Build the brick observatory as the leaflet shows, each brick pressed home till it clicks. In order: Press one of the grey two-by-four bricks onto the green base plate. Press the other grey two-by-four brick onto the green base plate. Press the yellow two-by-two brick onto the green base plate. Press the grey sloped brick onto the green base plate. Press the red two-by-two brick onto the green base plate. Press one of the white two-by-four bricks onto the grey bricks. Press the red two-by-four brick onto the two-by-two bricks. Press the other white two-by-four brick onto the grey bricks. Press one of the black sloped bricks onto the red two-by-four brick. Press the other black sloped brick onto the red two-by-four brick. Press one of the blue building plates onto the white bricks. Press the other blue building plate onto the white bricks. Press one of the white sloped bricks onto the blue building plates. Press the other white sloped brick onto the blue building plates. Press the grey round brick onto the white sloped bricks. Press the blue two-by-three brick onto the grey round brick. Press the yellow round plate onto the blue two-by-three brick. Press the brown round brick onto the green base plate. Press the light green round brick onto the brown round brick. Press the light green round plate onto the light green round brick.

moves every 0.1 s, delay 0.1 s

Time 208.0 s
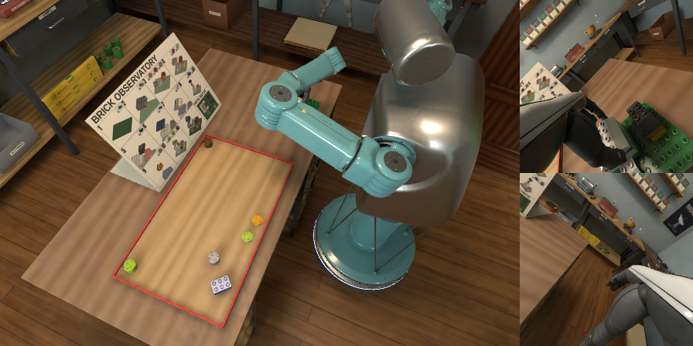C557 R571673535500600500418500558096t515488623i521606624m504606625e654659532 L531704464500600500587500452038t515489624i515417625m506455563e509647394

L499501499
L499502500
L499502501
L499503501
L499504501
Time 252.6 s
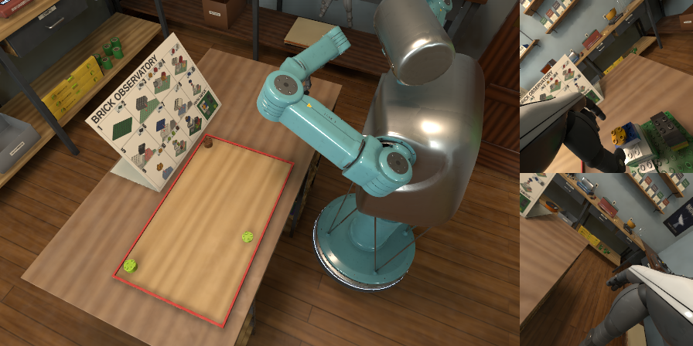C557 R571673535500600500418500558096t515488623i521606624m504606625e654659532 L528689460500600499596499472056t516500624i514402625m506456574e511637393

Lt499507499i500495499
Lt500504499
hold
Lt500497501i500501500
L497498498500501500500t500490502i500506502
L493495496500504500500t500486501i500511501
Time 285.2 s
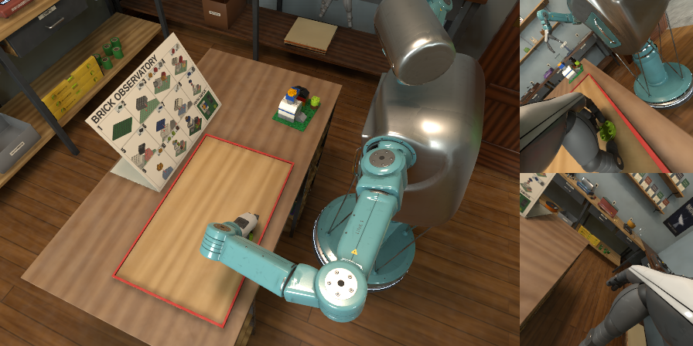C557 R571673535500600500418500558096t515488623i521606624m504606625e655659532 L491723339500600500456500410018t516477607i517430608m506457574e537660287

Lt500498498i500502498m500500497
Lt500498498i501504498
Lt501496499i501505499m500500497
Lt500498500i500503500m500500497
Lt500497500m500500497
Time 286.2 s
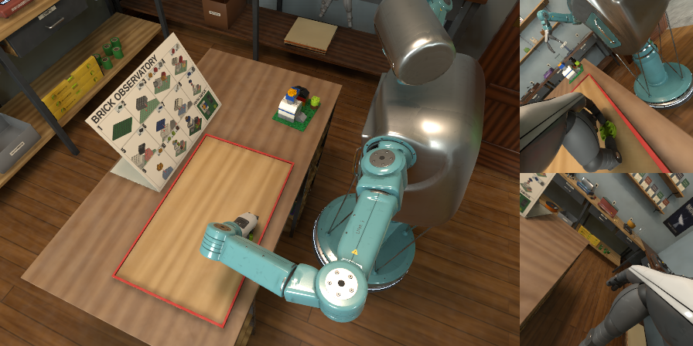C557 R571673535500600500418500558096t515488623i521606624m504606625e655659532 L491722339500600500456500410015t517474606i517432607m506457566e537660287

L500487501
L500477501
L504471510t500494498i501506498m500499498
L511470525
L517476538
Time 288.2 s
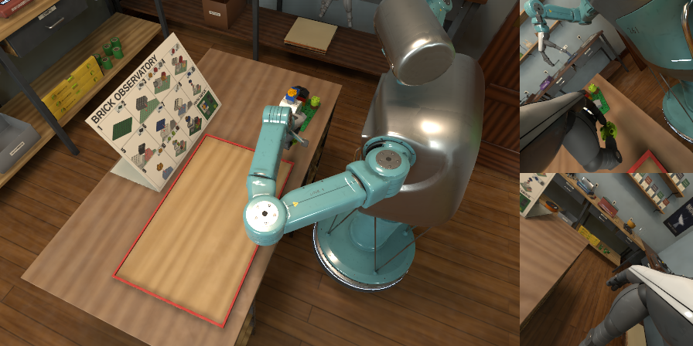C557 R571673535500600500418500558096t515488623i521606624m504606625e654659532 L528707421500600499454499411015t517474607i517433608m506455563e500665331

L522500550
L522500549e492497557
L522500549e497496556
L521500550e501497554
L521500550501500500500
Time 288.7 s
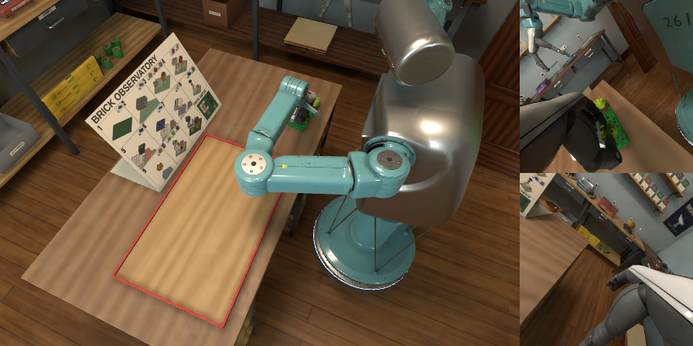C557 R571673535500600500418500558096t515488623i521606624m504606625e654659532 L541706447500600499453499412015t517474607i517433608m506455563e497664362

L521501550
L520502546
L517505540
L511508528
L505511514
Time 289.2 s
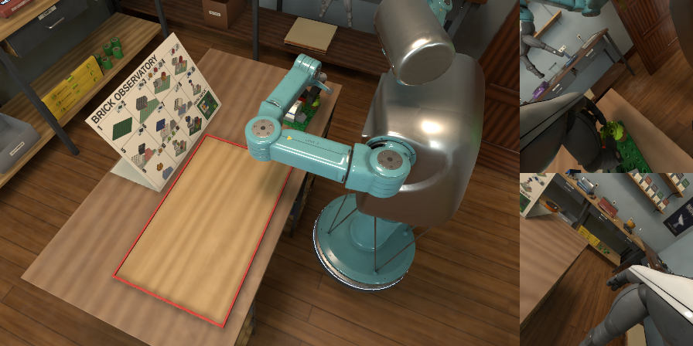C557 R571673535500600500418500558096t515488623i521606624m504606625e654659532 L551708469500600499453499412015t517474607i517433608m506455563e503665386

L501510504
L499505500501501500500
L499501500
hold
hold
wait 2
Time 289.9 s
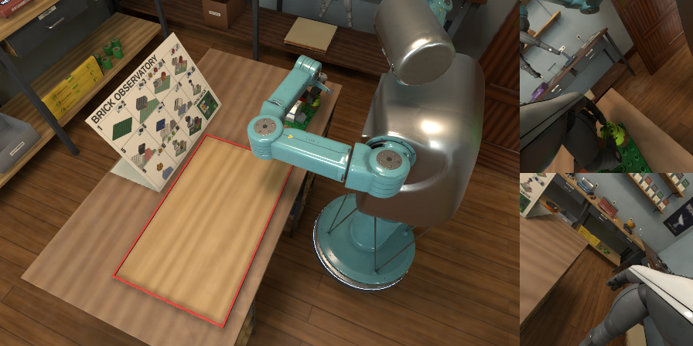C557 R571673535500600500418500558096t515488623i521606624m504606625e654659532 L551711470500600500452500412015t517474607i517433608m506455563e504667386

hold
L500500500501500500500
L500501500502501499500
L500502500502501499500
L500503500
L501503501
L501504502e500498501
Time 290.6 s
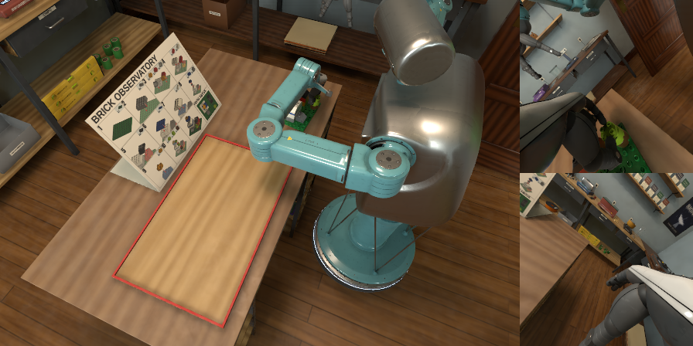C557 R571673535500600500418500558096t515488623i521606624m504606625e654659532 L551712470501600502452502412015t517474607i517433608m506455563e504668385

L500505501
L500504500
L500505499
hold
hold
L500506500t500493498i501508497
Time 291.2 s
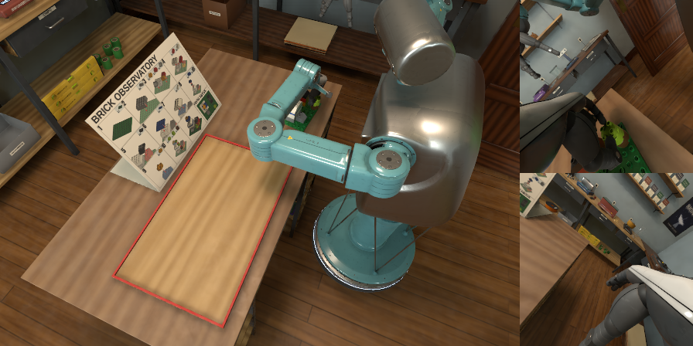C557 R571673535500600500418500558096t515488623i521606624m504606625e654659532 L551712470501600503452503412015t517474606i517433608m506455563e503668385

L500507500t500490497i502511495
L500508500t500489497
L500508500
hold
hold
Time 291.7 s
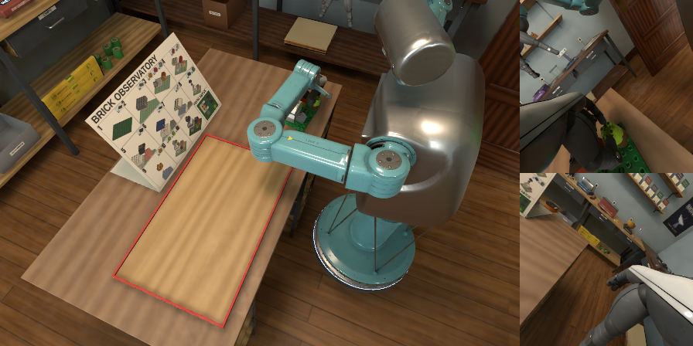C557 R571673535500600500418500558096t515488623i521606624m504606625e654659532 L551713470501600503452503412016t517474606i517433607m506455563e504668385

L499503499499500500500t500492498i501508497
L499500499t500497499i500503499
L499499499499500500500t500501500i500499500
Lt500502500
L500498500t500503500i500498500
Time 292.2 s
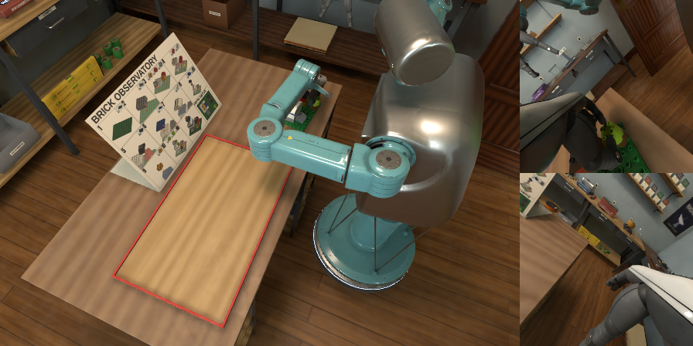C557 R571673535500600500418500558096t515488623i521606624m504606625e654659532 L551713470501600502452502412016t517475606i517432607m506455563e504668386

L500497500t500504500i500496500m500500501
L500492500499500500500t499505500i499494500m500501505
L500485500498500501500m500500506
L501475501498500501500m500500506
L500466500m500500506
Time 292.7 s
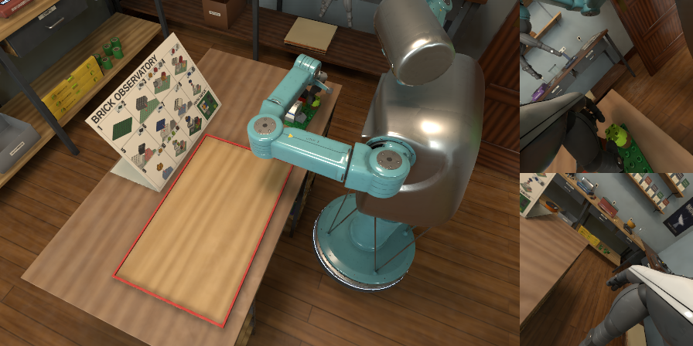C557 R571673535500600500418500558096t515488623i521606624m504606625e654659532 L551707470500600500452500412025t516481606i516426607m506455569e504664387

L499457499m500501505
L498451499e501471501
L497449499
L494449497m500500501
L488452493
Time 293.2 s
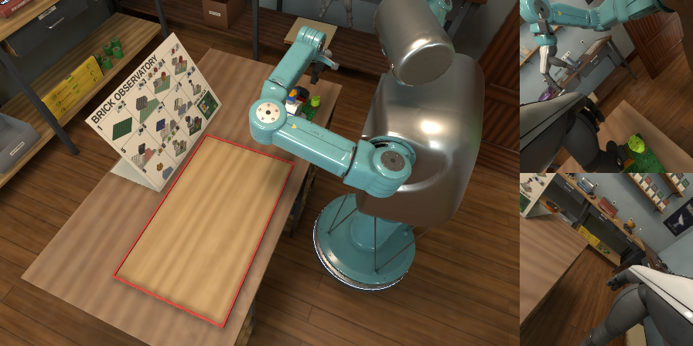C557 R571673535500600500418500558096t515488623i521606624m504606625e654659532 L550682469500600499452499412025t516481606i516426607m506456574e504650387

L483457490t500503500i500497500
L477474488t499505502i499495502
L475491487
L479501489
L487503492t500501501
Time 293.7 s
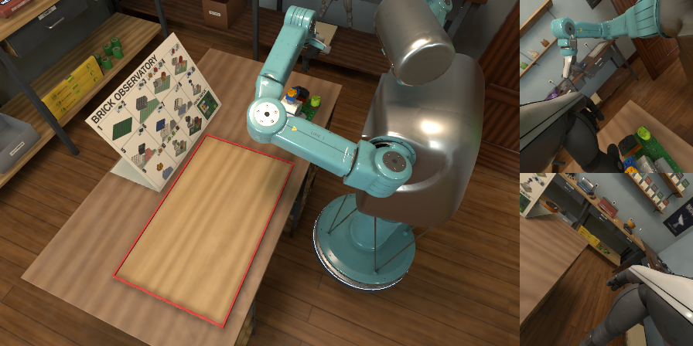C557 R571673535500600500418500558096t515488623i521606624m504606625e654659532 L539670463500600499452500412032t515486608i516421609m506456574e502647381

L494502496
hold
hold
hold
hold
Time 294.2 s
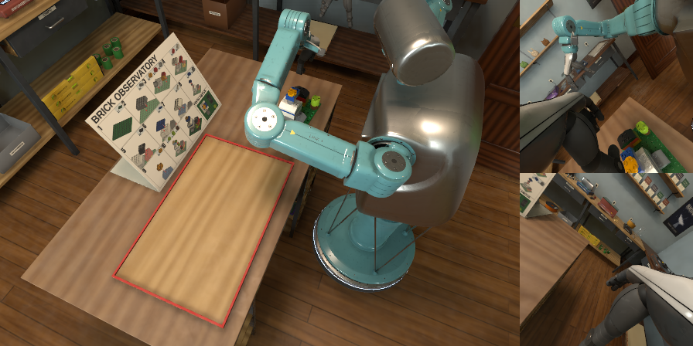C557 R571673535500600500418500558096t515488623i521606624m504606625e654659532 L537671462500600499452499412032t515486609i515421609m506456574e502648380

hold
hold
hold
hold
hold
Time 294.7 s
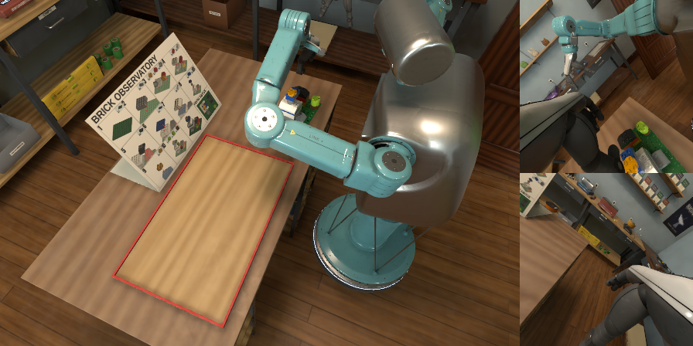C557 R571673535500600500418500558096t515488623i521606624m504606625e654659532 L537671462500600499452499412032t515486609i515421609m506456574e502648380

done
